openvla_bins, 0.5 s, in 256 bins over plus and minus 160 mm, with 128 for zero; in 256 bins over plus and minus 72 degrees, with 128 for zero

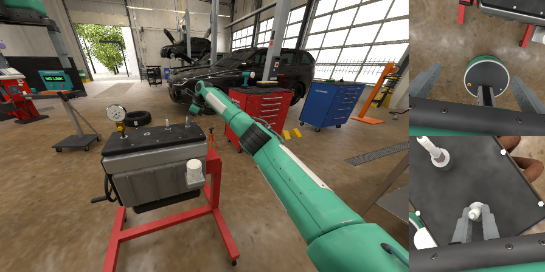R -91 -73 770, -44 77 46, 12 -46 88, 16. L -400 -172 320, 0 88 47, 95 -15 28, 110. Camera 336, 0 -88 -47

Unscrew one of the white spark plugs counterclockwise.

128 128 128 128 128 127 85 127 128 128 128 128 128 255
